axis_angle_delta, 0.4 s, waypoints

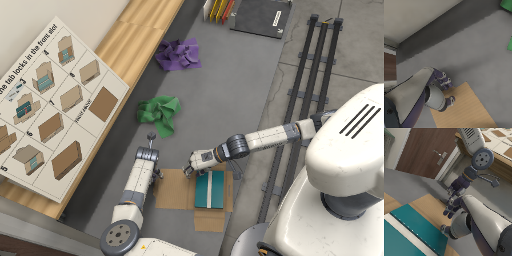R 460 -5 56, 26 34 -90, 63 65 43, 23, tips 15 27 125, 24 64 125, 6 64 125, -10 40 66, -21 39 60. L 576 84 38, -35 -23 -91, -76 -50 42, 22, tips 15 -28 124, 24 -65 125, 7 -65 125, -10 -40 66, -21 -39 60. Base. Camera 136 263 1132, 37 -35 -86, -79 -61 -9

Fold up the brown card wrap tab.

right position: -7.4 -5.7 0.0; rotation: 0.68 0.04 0.73 15.6; gripper: 2.1; thumb: 0.1 0.3 0.0; middle: 0.0 0.0 0.0; ring: 0.0 0.0 0.0; little: 0.0 0.0 -0.1
left position: 1.6 -2.8 -0.9; rotation: -0.21 0.75 0.63 0.2; gripper: 2.3; thumb: 0.0 0.0 0.0; index: 0.0 0.0 0.0; middle: -0.1 0.0 -0.1; little: 0.1 0.0 0.0
base: 0.0 0.0 0.0
